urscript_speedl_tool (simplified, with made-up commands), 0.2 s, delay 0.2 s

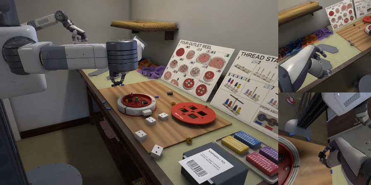R -113 332 924, 0 98 22, -100 0 0, 9, tips 15 30 125, 16 62 125, 7 45 64, -10 42 56, -22 41 51. L -403 195 1304, 11 93 -36, -95 -2 -32, 27, tips 15 -14 124, 21 -77 125, 6 -34 76, -9 -32 67, -20 -34 61. Base. Camera 1225, 0 39 92, 100 0 0

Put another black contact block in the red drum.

right: speedl(in_tool([0.150, -0.136, -0.030, -0.15, -0.01, -0.66]), a=5)
right: rq_move(255)
right: set_thumb([0.000, 0.000, 0.000])
right: set_index([0.000, 0.000, 0.000])
right: set_middle([0.000, 0.000, 0.000])
right: set_ring([0.000, 0.000, 0.000])
right: set_little([0.000, 0.000, 0.000])
left: speedl(in_tool([0.000, 0.000, 0.000, 0.00, 0.00, 0.00]), a=5)
left: rq_move(184)
left: set_thumb([0.000, 0.000, 0.000])
left: set_index([0.000, 0.000, 0.000])
left: set_middle([0.000, 0.000, 0.000])
left: set_ring([0.000, 0.000, 0.000])
left: set_little([0.000, 0.000, 0.000])
set_base([0.000, 0.000, 0.00])
